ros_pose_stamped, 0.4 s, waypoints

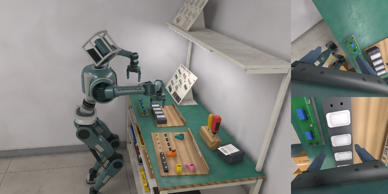R 486 -51 80, 0 1 -100, 100 8 0, 94. L 337 260 213, 0 0 -100, 72 -70 1, 110. Base. Camera -8 -1767 997, 20 88 -42, 98 -20 5
right_pose: {position: {x: 0.4864, y: -0.0508, z: 0.0799}, orientation: {x: -0.677, y: -0.736, z: -0.001, w: 0.004}}
right_gripper: {position: 0.0938}
left_pose: {position: {x: 0.3368, y: 0.2595, z: 0.2129}, orientation: {x: 0.921, y: 0.389, z: 0.001, w: 0.003}}
left_gripper: {position: 0.1100}
base: {forward: 0.0000, left: 0.0000, turn_left: 0.000}

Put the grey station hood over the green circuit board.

right_pose: {position: {x: 0.4960, y: -0.0561, z: 0.0735}, orientation: {x: -0.705, y: -0.709, z: -0.002, w: 0.000}}
left_pose: {position: {x: 0.3368, y: 0.2595, z: 0.2127}, orientation: {x: 0.921, y: 0.389, z: 0.001, w: 0.003}}
base: {forward: 0.0000, left: -0.0002, turn_left: 0.000}
